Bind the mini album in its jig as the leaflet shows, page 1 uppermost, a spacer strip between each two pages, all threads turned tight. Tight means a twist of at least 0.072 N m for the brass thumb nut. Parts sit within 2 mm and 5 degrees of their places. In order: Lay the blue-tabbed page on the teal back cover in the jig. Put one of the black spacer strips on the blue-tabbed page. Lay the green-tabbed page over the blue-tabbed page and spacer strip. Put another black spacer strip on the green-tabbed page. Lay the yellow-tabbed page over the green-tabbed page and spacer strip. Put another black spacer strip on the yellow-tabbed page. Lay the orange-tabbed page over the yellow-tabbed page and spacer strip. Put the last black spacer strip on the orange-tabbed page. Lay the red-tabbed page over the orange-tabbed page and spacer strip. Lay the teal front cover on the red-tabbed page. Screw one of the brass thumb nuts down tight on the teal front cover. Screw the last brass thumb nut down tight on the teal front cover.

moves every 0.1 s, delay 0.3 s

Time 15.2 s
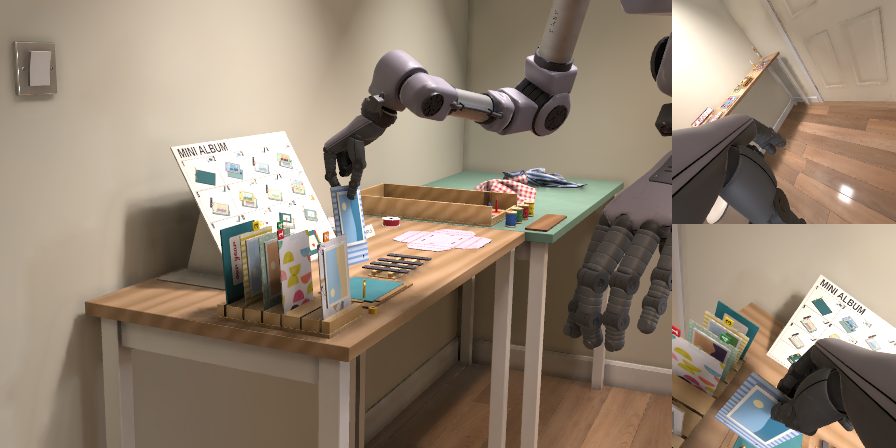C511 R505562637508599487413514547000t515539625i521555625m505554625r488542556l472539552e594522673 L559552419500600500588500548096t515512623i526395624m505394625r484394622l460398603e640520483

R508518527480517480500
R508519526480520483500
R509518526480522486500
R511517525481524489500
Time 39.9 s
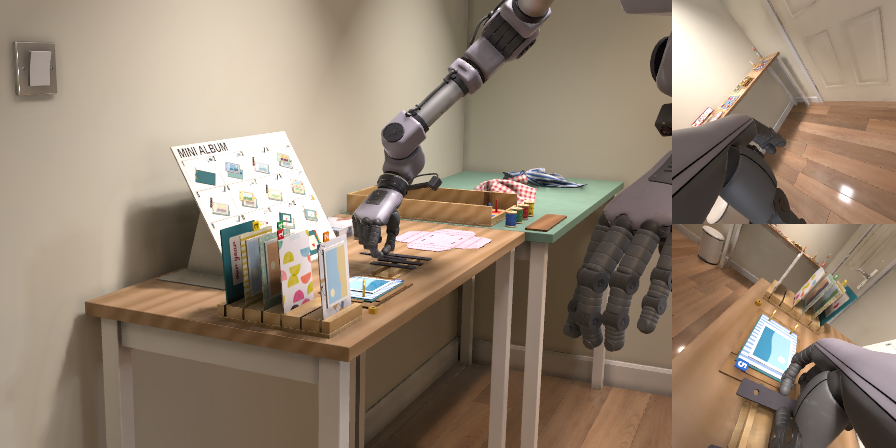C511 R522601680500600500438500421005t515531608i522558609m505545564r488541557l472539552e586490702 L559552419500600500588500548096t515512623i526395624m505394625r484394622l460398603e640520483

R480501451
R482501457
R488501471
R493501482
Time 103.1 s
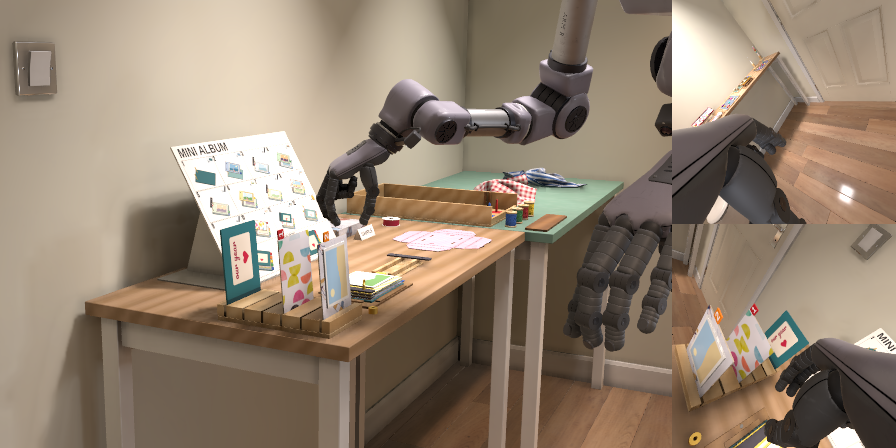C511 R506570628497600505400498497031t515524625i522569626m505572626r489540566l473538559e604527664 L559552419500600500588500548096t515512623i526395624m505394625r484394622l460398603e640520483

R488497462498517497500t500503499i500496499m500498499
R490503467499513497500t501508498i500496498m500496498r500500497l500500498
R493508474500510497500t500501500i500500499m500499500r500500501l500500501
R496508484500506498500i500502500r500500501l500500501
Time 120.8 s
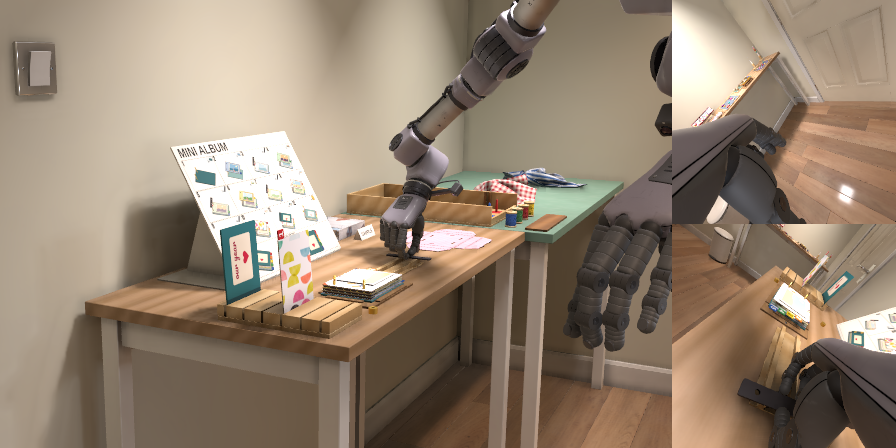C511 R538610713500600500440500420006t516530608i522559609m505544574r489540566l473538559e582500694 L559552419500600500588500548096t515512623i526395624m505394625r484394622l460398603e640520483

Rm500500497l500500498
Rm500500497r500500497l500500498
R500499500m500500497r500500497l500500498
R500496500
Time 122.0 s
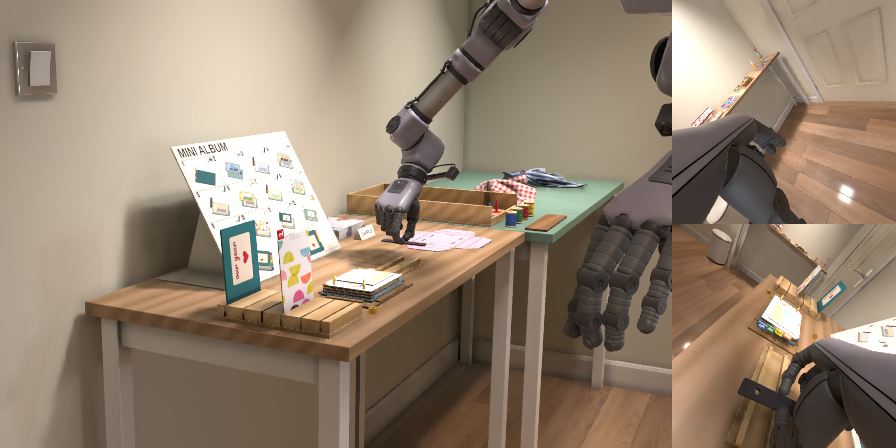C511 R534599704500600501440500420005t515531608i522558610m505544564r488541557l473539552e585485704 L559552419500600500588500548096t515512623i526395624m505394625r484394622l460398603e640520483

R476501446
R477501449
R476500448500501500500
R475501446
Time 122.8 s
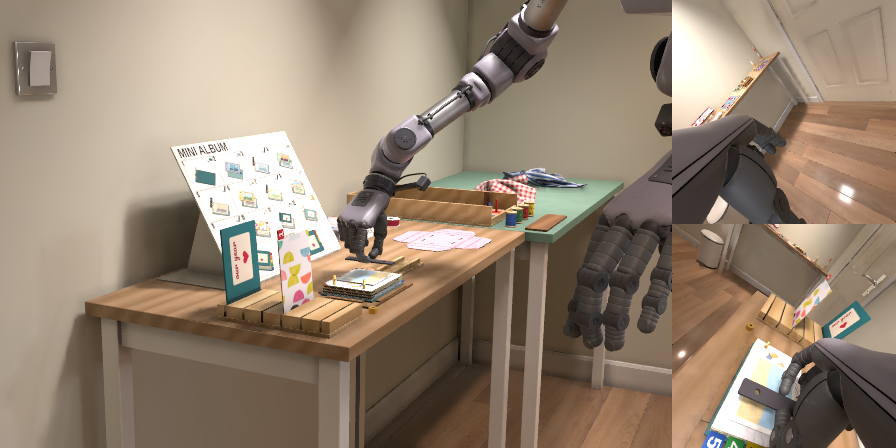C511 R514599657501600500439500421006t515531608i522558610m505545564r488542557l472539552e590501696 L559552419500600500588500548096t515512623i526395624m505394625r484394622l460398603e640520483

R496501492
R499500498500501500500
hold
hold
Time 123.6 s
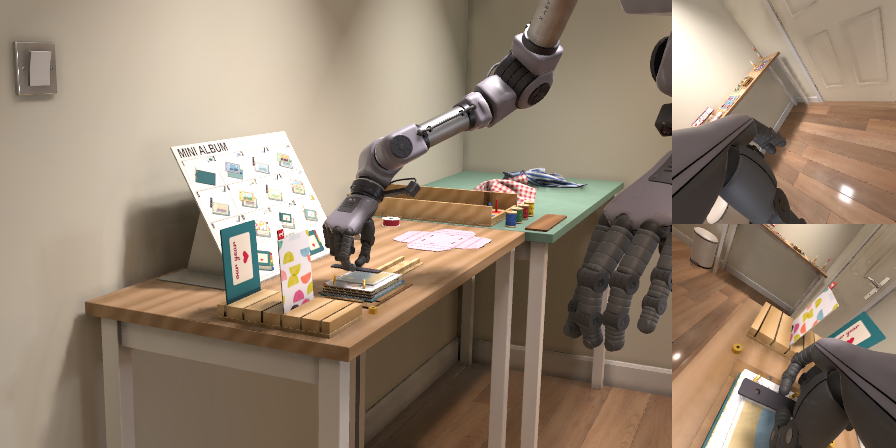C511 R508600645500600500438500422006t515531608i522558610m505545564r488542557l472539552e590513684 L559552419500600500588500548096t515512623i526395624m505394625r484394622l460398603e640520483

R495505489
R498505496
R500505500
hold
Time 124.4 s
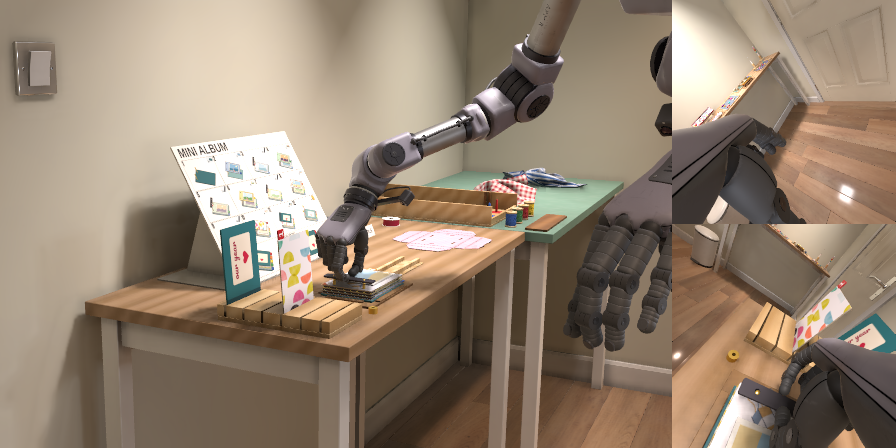C511 R505603639500600501439501421006t515531608i522558610m505545564r488542557l472539552e589519677 L559552419500600500588500548096t515512623i526395624m505394625r484394622l460398603e640520483

R500503500
R500506500
R500507499501500500500
R500505500t501503499i500497499
R500504500t500501500i500499500
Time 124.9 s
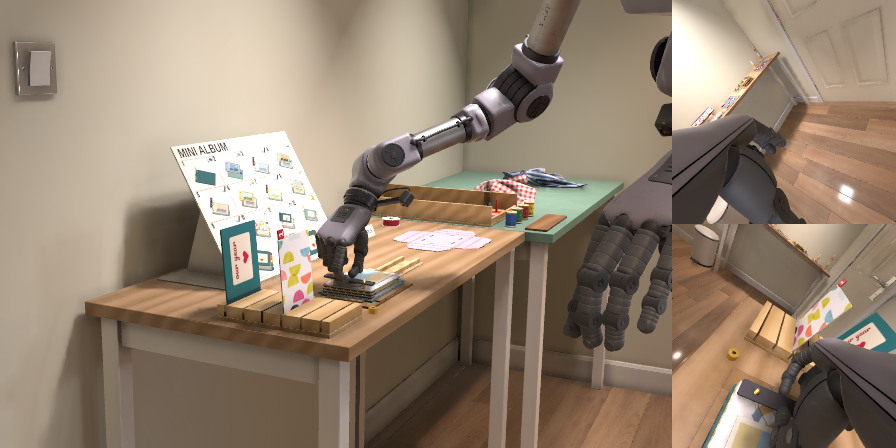C511 R505604639500600501439501421005t515531608i522558610m505545564r488542557l472539552e589519676 L559552419500600500588500548096t515512623i526395624m505394625r484394622l460398603e640520483

Rt500499500i500501500
hold
Rt500498500i500502500
Rt500496500i500505500m500499504r500499503l500499503
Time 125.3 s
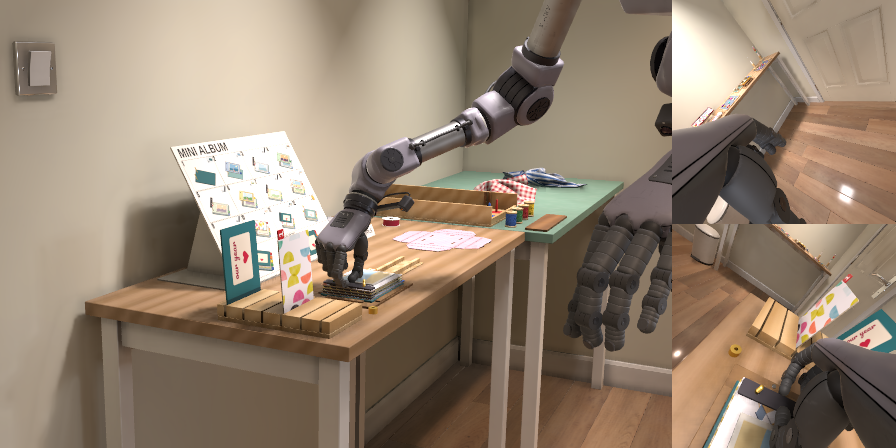C511 R505606639500600502439501421005t515531608i522558610m505545564r488542557l472539552e589520674 L559552419500600500588500548096t515512623i526395624m505394625r484394622l460398603e640520483

Rt500494500i501508500m500499507r500499505l500499505
Rt500496500m500499507r500498506
Rm500500506r500499506l500499504
Ri500501500l500499503
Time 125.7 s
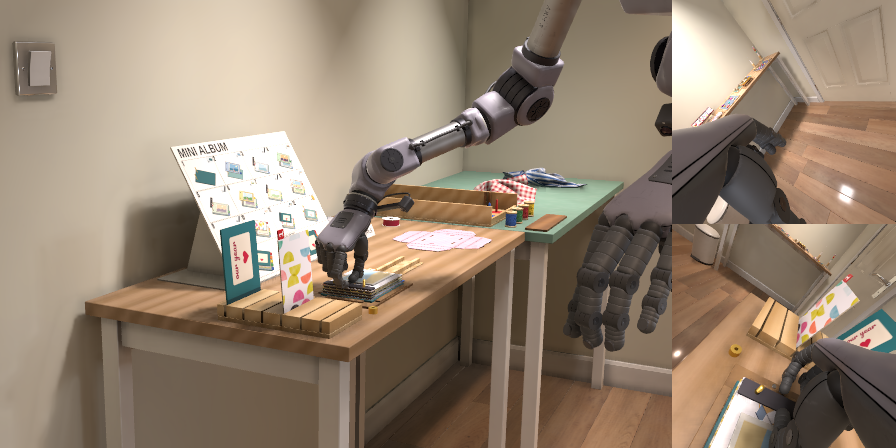C511 R505606639500600502439501421010t515528608i522562610m505544566r488541558l473539553e589520674 L559552419500600500588500548096t515512623i526395624m505394625r484394622l460398603e640520483

R500499500
R500494500m500500501r500500501
R501488500r500500501
R502481503
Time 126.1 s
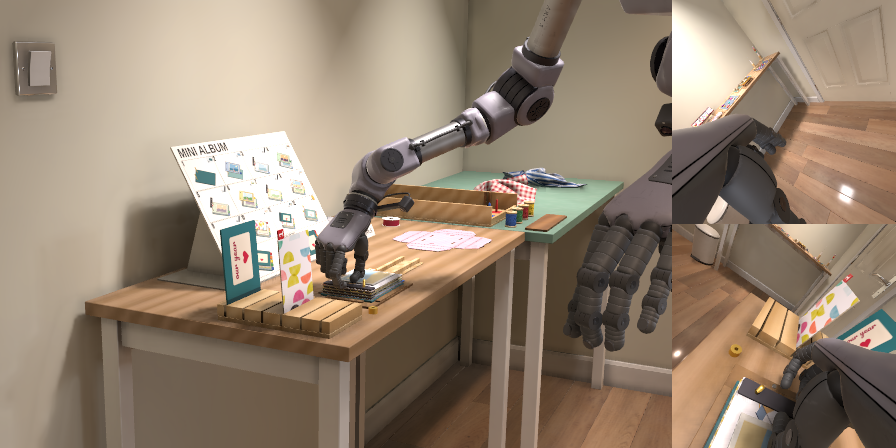C511 R505606639500600502439501421015t515525608i523567610m505544573r489540565l473538559e589520674 L559552419500600500588500548096t515512623i526395624m505394625r484394622l460398603e640520483

R502476505
R502479506
R502486504
R501494502
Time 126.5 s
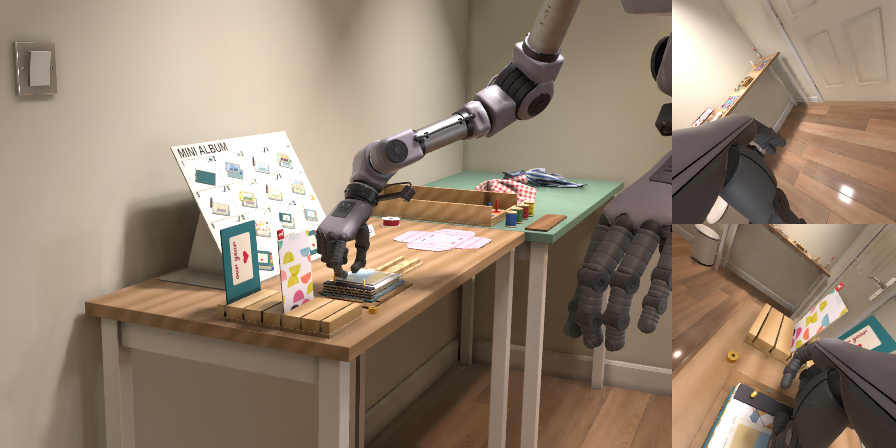C511 R506599640500600502439501421015t515525608i523567610m505544574r489540566l473537559e589518678 L559552419500600500588500548096t515512623i526395624m505394625r484394622l460398603e640520483

R500498501
hold
hold
hold
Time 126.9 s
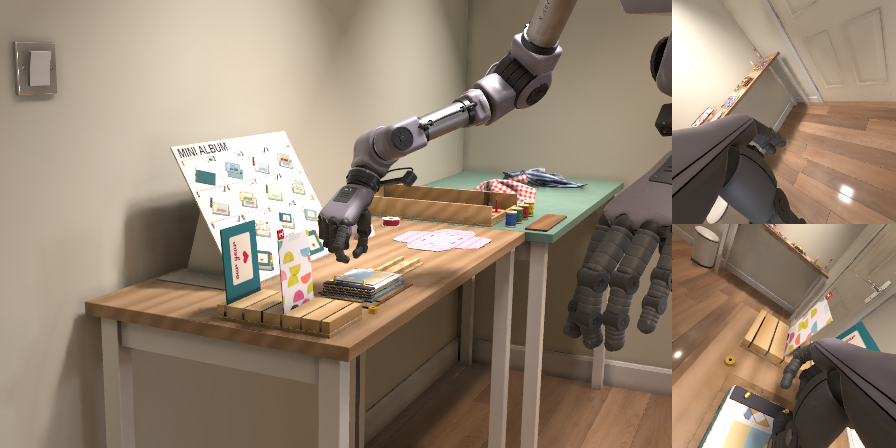C511 R506594641500600502439501421015t515525608i523567610m505544574r489540566l473537559e590513684 L559552419500600500588500548096t515512623i526395624m505394625r484394622l460398603e640520483

Rt500498504i500504505m500500504
Rt500488513i501516514m500505523
Rt500475516i502530515m500528544
Rt500468511i503530509m500552545
Rt500475503i502522501m500556528
Rm500539508
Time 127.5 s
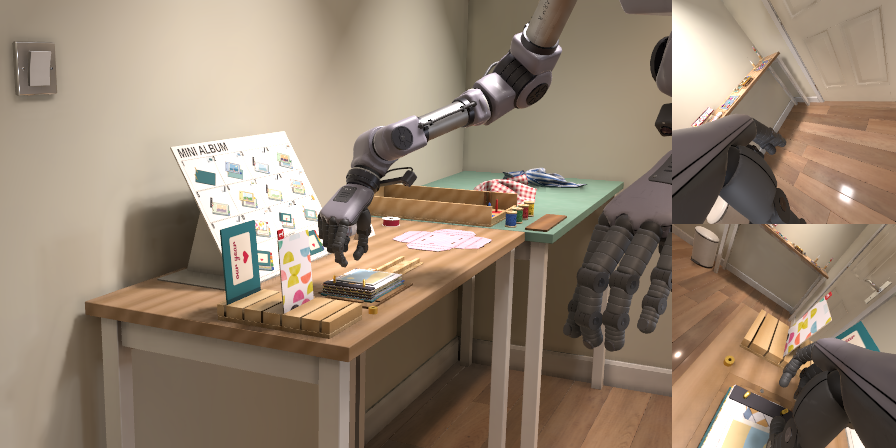C511 R506594641500600502439501421027t515519617i523577620m505544588r489540566l473537559e590513684 L559552419500600500588500548096t515512623i526395624m505394625r484394622l460398603e640520483

Rt500494498m500518500
hold
hold
hold
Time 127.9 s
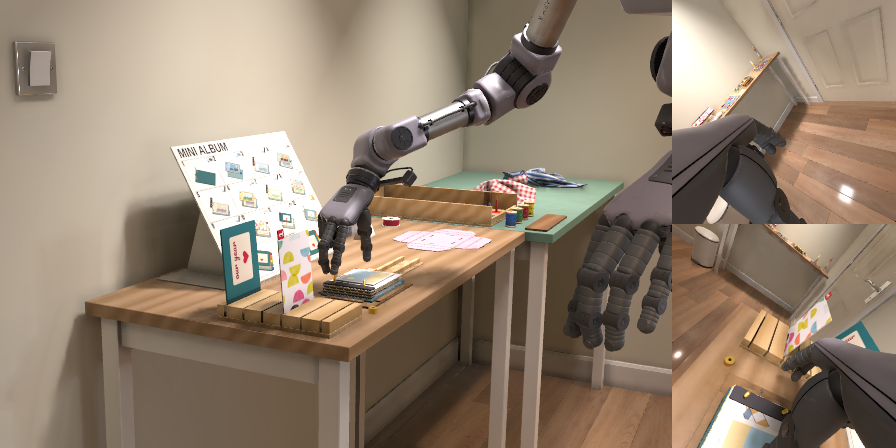C511 R506594641500600502439501421096t515490623i526605624m505603625r489540566l473537559e590513684 L559552419500600500588500548096t515512623i526395624m505394625r484394622l460398603e640520483

hold
Rt500502501m500499500
R499498499501502500500t500510502i500497501m500496500
R498494498501505499500t500514502i499493501m500492500
R497489496501509498500t500515501i499490501m500490500
R494484495502514498500t500512500i499489500m500489500
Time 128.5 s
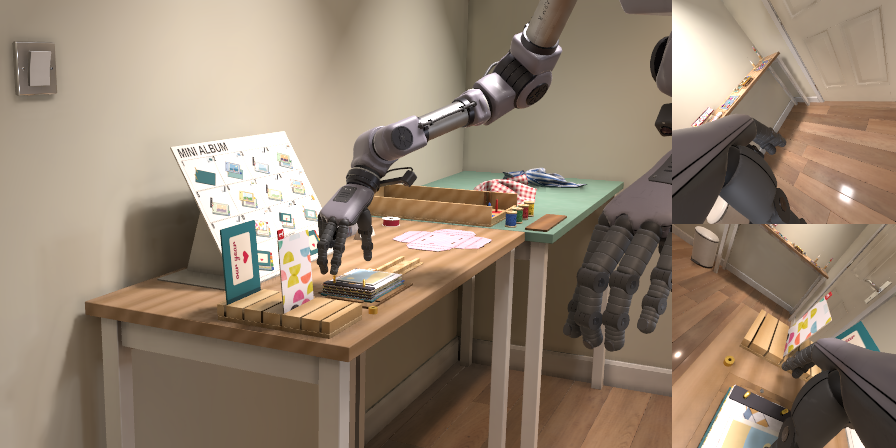C511 R506594641500600502438502421096t515489623i526606624m505606625r489540566l473537559e590513684 L559552419500600500588500548096t515512623i526395624m505394625r484394622l460398603e640520483

R493480493502519499500t500510500i499490500m500489501
R492477492502523500500t500510500i499490500m500489500
R492474491502526501500t500511500i499490500m500489500
R491473491501528502500t500511500i499489500m500489500
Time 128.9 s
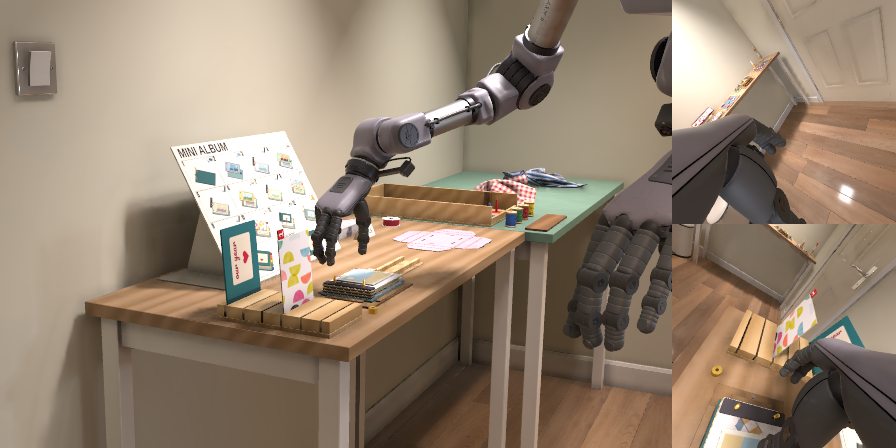C511 R504589640503600504426505432073t515506625i525593626m505594625r489540566l473537559e591513684 L559552419500600500588500548096t515512623i526395624m505394625r484394622l460398603e640520483

R491473490500529505500t500510500i499489500m500489500
R490472487499530507500t500509500i499489500m500488500
R489471483498529508500t500509500i499489500m500488500
R486471478498529508500t500510500i499489500m500489500
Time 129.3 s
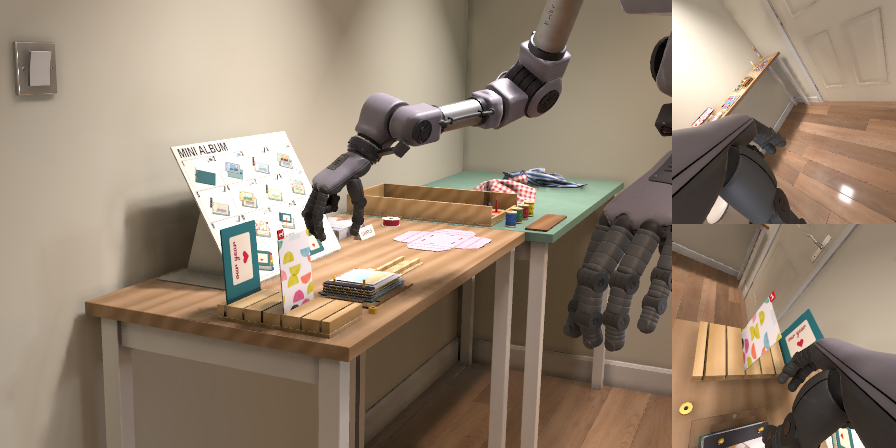C511 R501577636503600504406504466047t515518625i524580626m505580625r489540566l473537559e594517680 L559552419500600500588500548096t515512623i526395624m505394625r484394622l460398603e640520483

R482476472498526507500t500509500i499489500m500489500
R479482466497523504500t500504500i499493500m500494500
R477490464497520500500
R477497465498519497500t501505499i500496499m500498499r500500499
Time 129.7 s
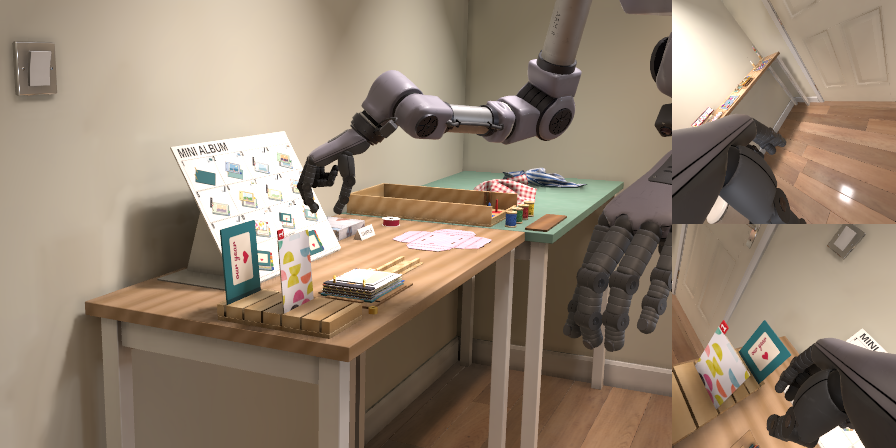C511 R495565628493600502401492508022t515529625i522567626m505566626r489540566l473537559e596527665 L559552419500600500588500548096t515512623i526395624m505394625r484394622l460398603e640520483

R481504471499515495500t500502500i500498500m500498500r500501500
R484507476500511495500t500503499i500497499m500498499r500501500
R489507486500507497500t500499500i500499500m500499500r500500501
R493505492500504498500
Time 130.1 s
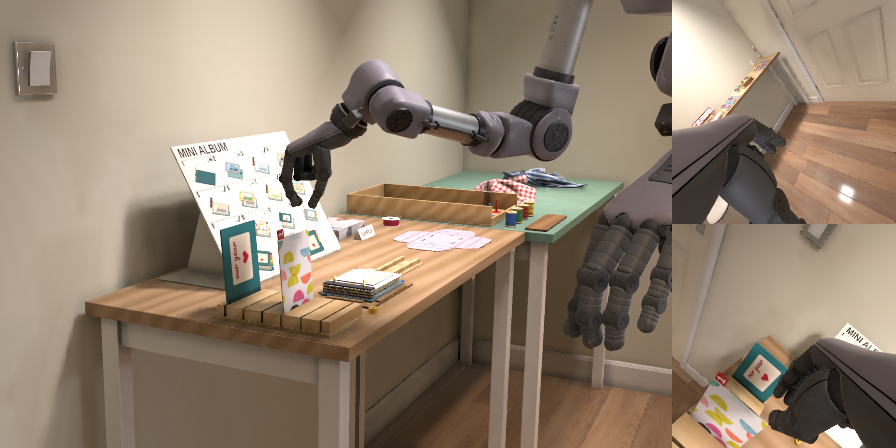C511 R486562614494600501407494537012t515534624i522560625m505561625r489540566l473537559e588534636 L559552419500600500588500548096t515512623i526395624m505394625r484394622l460398603e640520483

R497502496i500501500
hold
hold
hold
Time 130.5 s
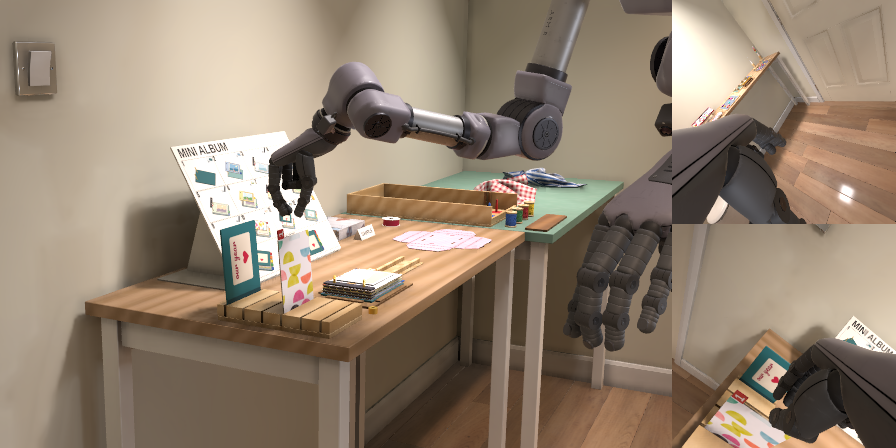C511 R482564608499600501411498545010t515534624i521559625m505559625r489540566l473537559e580532624 L559552419500600500588500548096t515512623i526395624m505394625r484394622l460398603e640520483

R501505500
R501511500
R502520500
R502525500500501500500
R502524500
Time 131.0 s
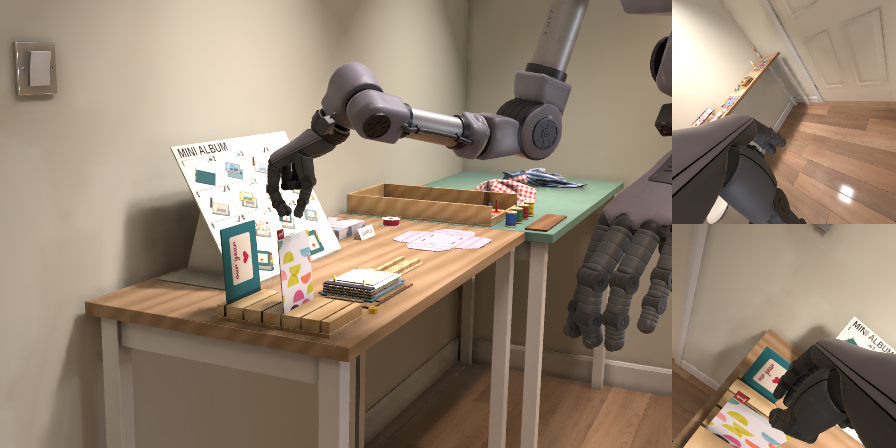C511 R482565608499600501411498545011t515534624i522560625m505559625r489540567l473537559e580532623 L559552419500600500588500548096t515512623i526395624m505394625r484394622l460398603e640520483

R502520499
R501513499
R501508499t500501500i500499500m500499500
R500503500t500505500i500496500m500495500
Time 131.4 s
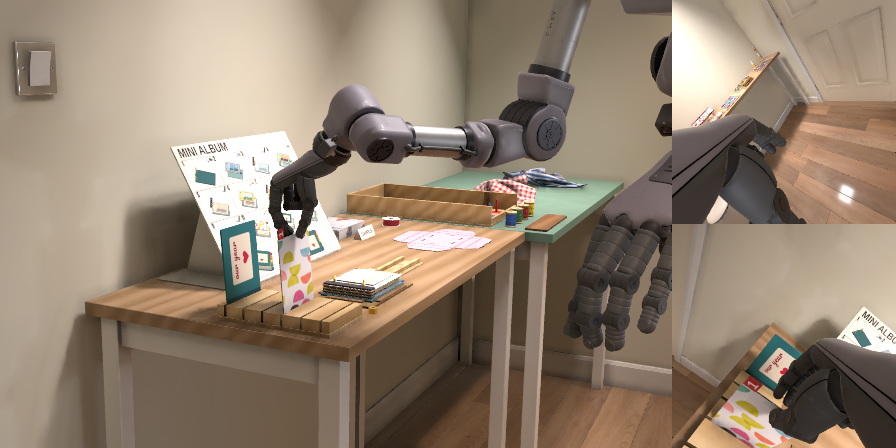C511 R482574608499600501411499546011t515534624i522560625m505559625r489540567l473537559e582533623 L559552419500600500588500548096t515512623i526395624m505394625r484394622l460398603e640520483

hold
Rt500505500i500496500m500495500
Rt500504500i500495500m500495500
Rt500499500
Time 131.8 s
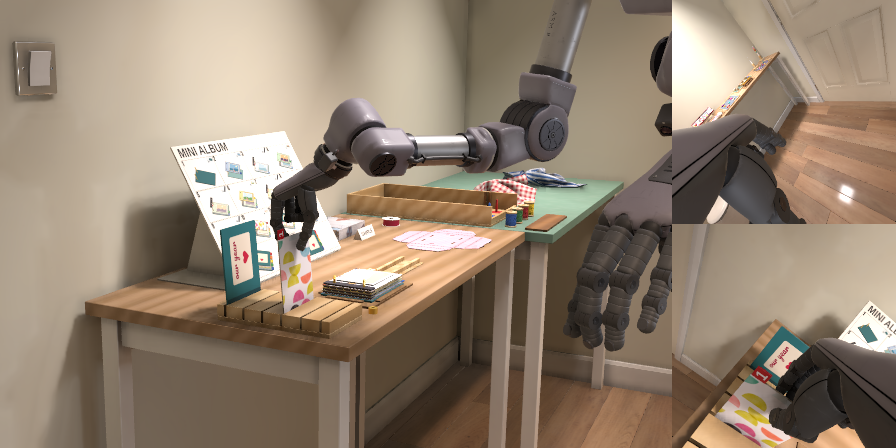C511 R483578608499600501411498546008t515535624i521559625m505558625r489540567l473537559e583533623 L559552419500600500588500548096t515512623i526395624m505394625r484394622l460398603e640520483

Rt500501500i500498500m500499500
Rt501507498i500499499m500498498r500500499
Rt501513496i500497498m500497498r500500497l500500498
Rt501514495i500495498m500495497
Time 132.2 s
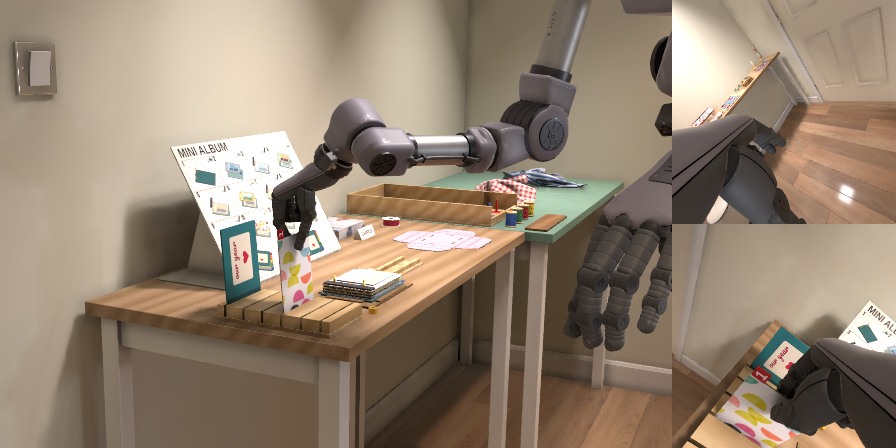C511 R483578608499600501411498546000t515538625i521554625m505553626r489540567l473537559e583533623 L559552419500600500588500548096t515512623i526395624m505394625r484394622l460398603e640520483

Rm500494497r500500497l500500497
Ri499494498m500493497r500500497
Rr500500497l500500498
Rr500500497l500500498
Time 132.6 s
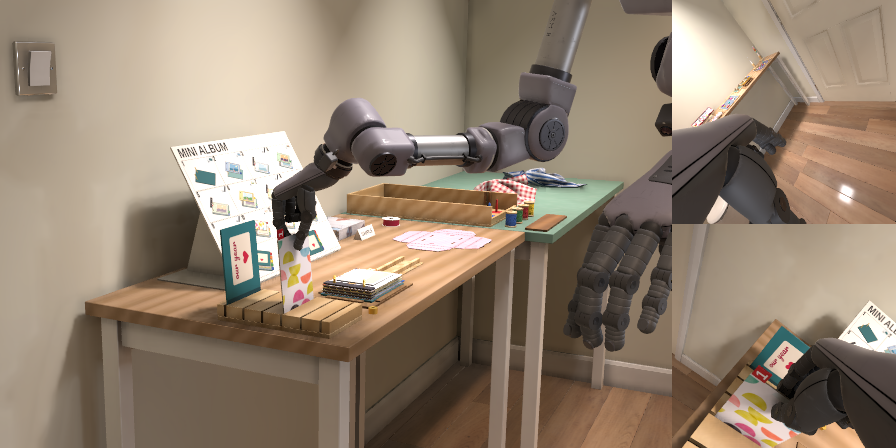C511 R483578608499600501411498546000t515540624i521553625m505553625r489540564l473537558e583533623 L559552419500600500588500548096t515512623i526395624m505394625r484394622l460398603e640520483

Rr500500497l500500498
R500499500
R499495500r500501497l500501498
R499489501
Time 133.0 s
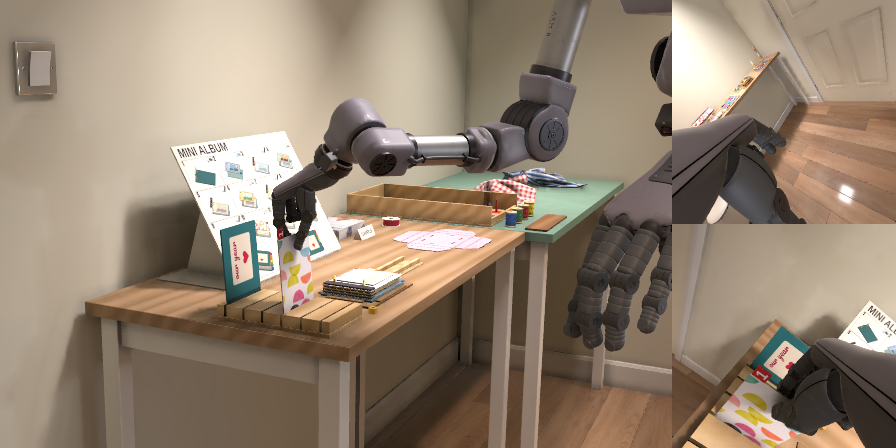C511 R483578608499600501411498546000t515540624i521553625m505553625r489540561l473537555e583533623 L559552419500600500588500548096t515512623i526395624m505394625r484394622l460398603e640520483

R500480505
R503473511t502512496r500501499l500501498
R508472523
R514476534
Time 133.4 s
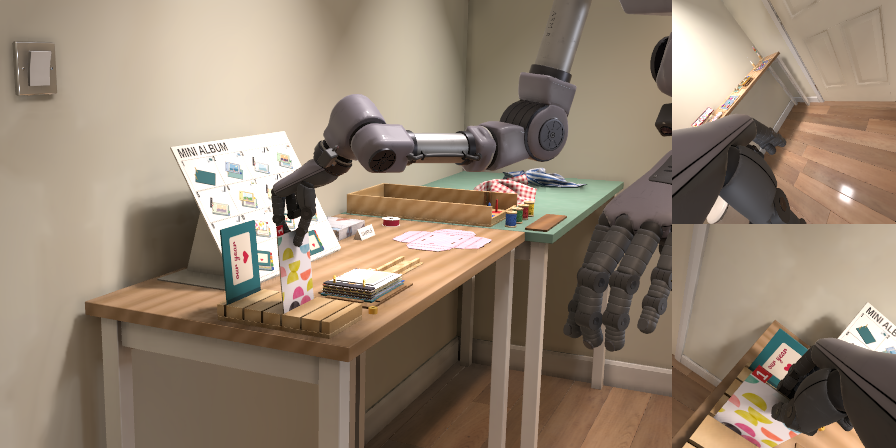C511 R483576608499600501411498546000t515540624i521553625m505553625r488541557l473538553e583533623 L559552419500600500588500548096t515512623i526395624m505394625r484394622l460398603e640520483

R520480544499500499500
R523485548497500498500
R522492547494501494500
R519498542491503490500
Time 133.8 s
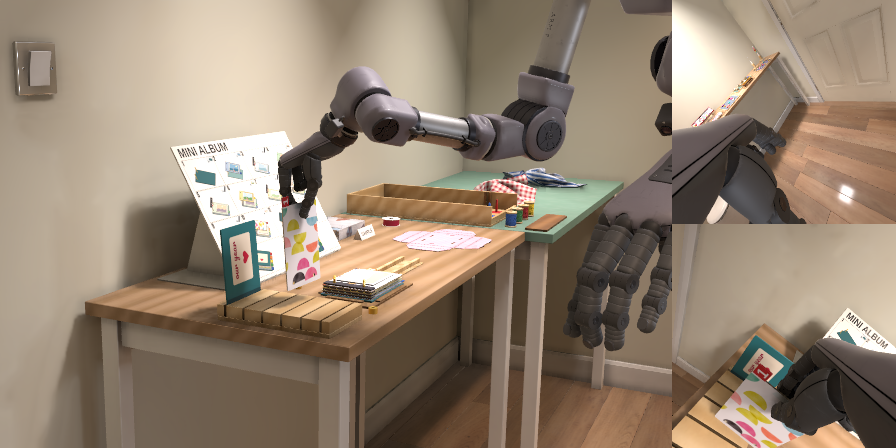C511 R486565617498600501411498546000t515540624i521553625m505552625r488542556l472539551e584533633 L559552419500600500588500548096t515512623i526395624m505394625r484394622l460398603e640520483

R516505536486505486500
R515512531482506481500
R513516527480509478500
R512516524479513477500
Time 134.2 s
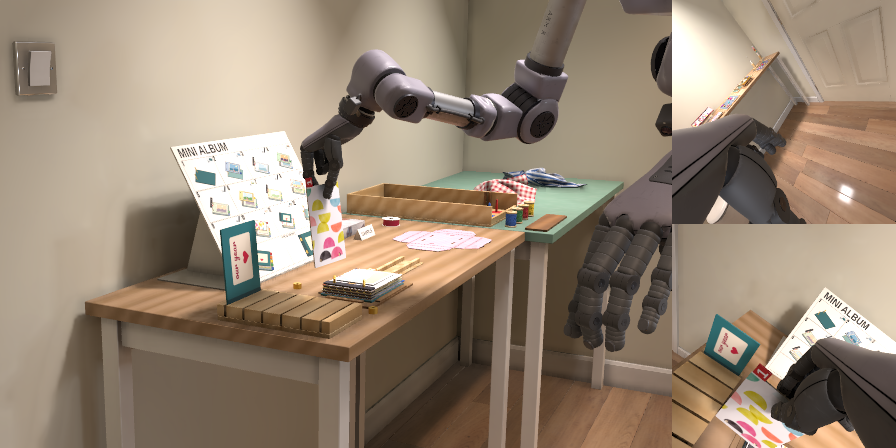C511 R495561636506600492412509547000t515540624i521553625m505552625r488542556l472539551e587526664 L559552419500600500588500548096t515512623i526395624m505394625r484394622l460398603e640520483

R514518524478516478500
R514519526478519481500
R515520526478522484500
R516519525479524487500
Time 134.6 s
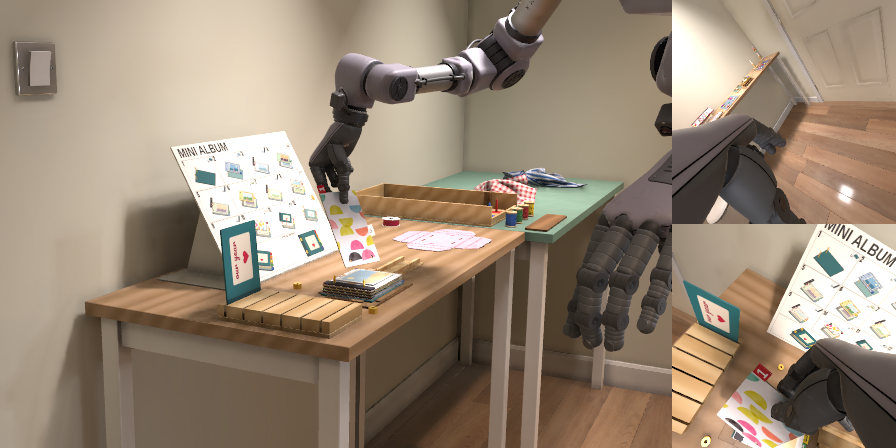C511 R503567646531588464427546550000t515540624i521553625m505552625r488542556l472539551e579501692 L559552419500600500588500548096t515512623i526395624m505394625r484394622l460398603e640520483

R517519525480526489500
R518519525482528492500
R519518523484529494500
R520517522485530495500
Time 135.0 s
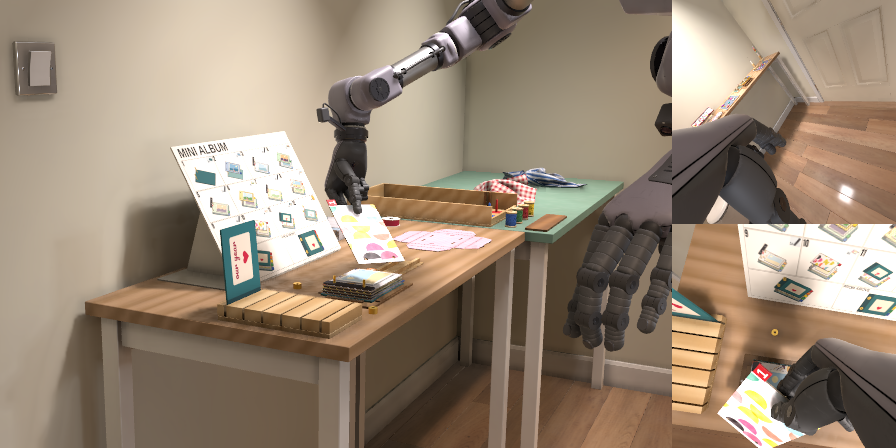C511 R510574655533562429457577547000t515540624i521553625m505552625r488542556l472539551e574484701 L559552419500600500588500548096t515512623i526395624m505394625r484394622l460398603e640520483

R520517521487530496500
R521517520489531497500
R520518518492530498500
R517517514496525498500
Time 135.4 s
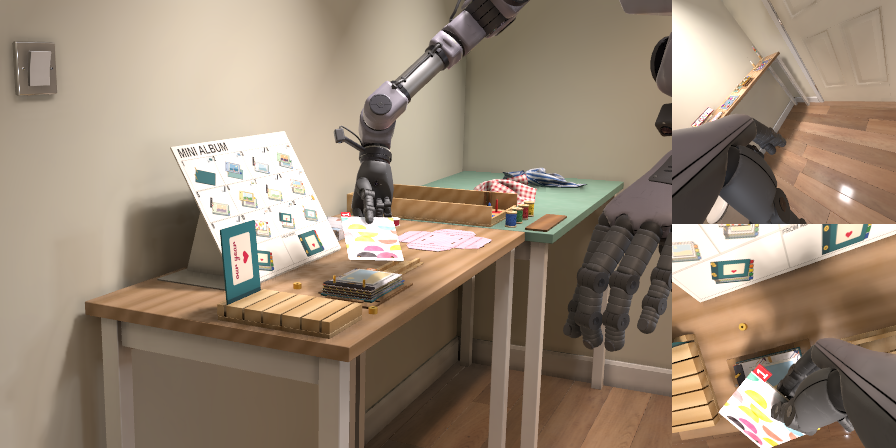C511 R516581664503539408484591538000t515540624i521553625m505552625r488542556l472539551e577479705 L559552419500600500588500548096t515512623i526395624m505394625r484394622l460398603e640520483

R512513510498518499500
R507508505499511499500
R503504503500505500500
R502501500500502500500
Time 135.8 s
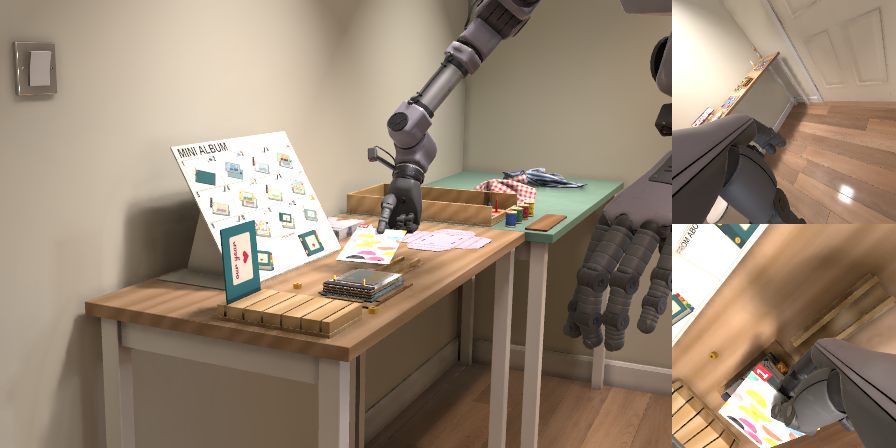C511 R523588672465529411502595530000t515540624i521553625m505552625r488542556l472539551e585480706 L559552419500600500588500548096t515512623i526395624m505394625r484394622l460398603e640520483

R500500500
hold
R499500499
R498500497
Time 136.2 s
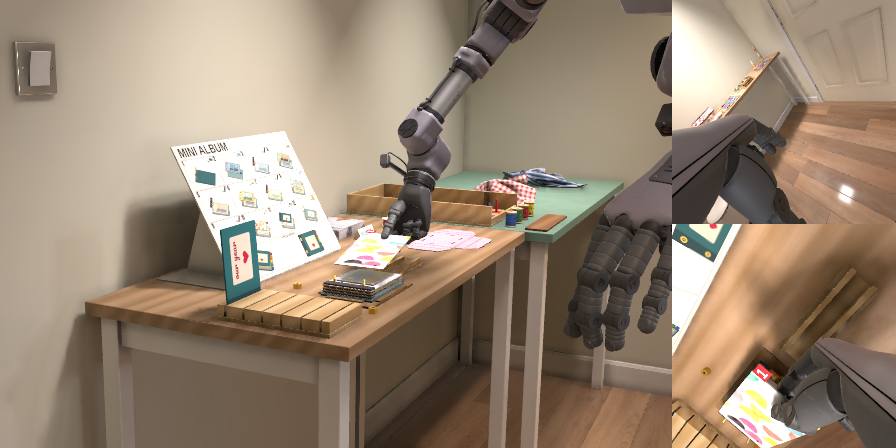C511 R525590674455528415505596529000t515540624i521553625m505552625r488542556l472539551e587481706 L559552419500600500588500548096t515512623i526395624m505394625r484394622l460398603e640520483

R496501493
R494502487501500501500
R492503483502500501500
R491503483
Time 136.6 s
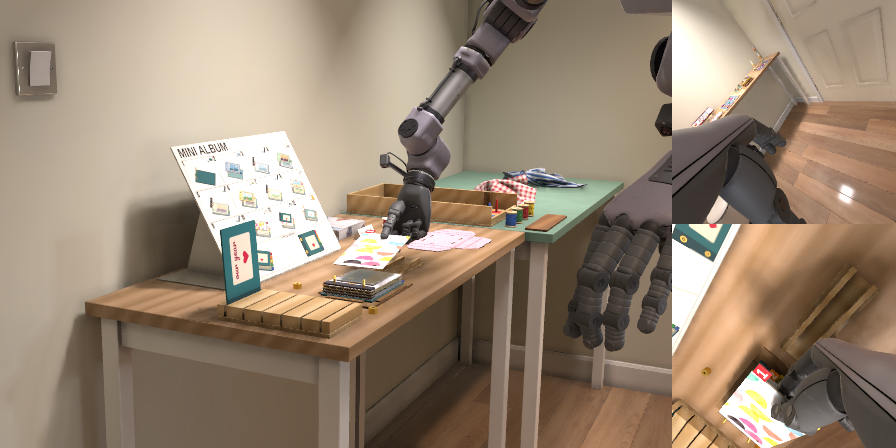C511 R524590673455528415505596529000t515540624i521553625m505552625r488542556l472539551e587482706 L559552419500600500588500548096t515512623i526395624m505394625r484394622l460398603e640520483

R492503485
R495503490
R497502494
hold
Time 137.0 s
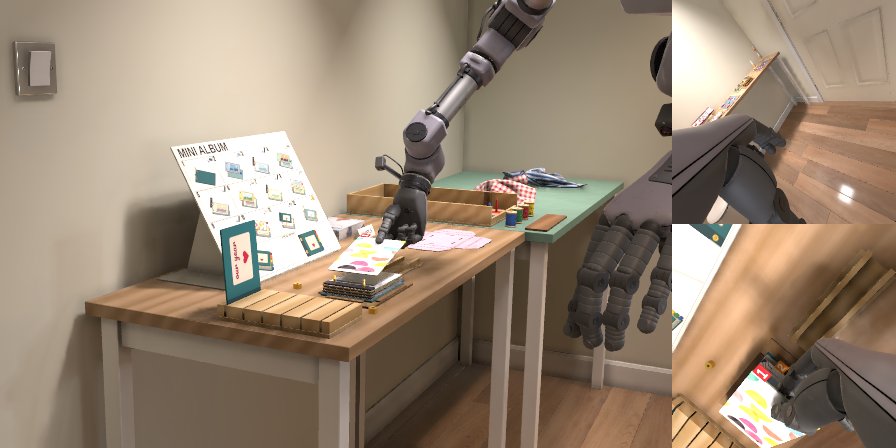C511 R521591667455529415505595531000t515540624i521553625m505552625r488542556l472539551e590486705 L559552419500600500588500548096t515512623i526395624m505394625r484394622l460398603e640520483

hold
hold
R500502500
R500503500
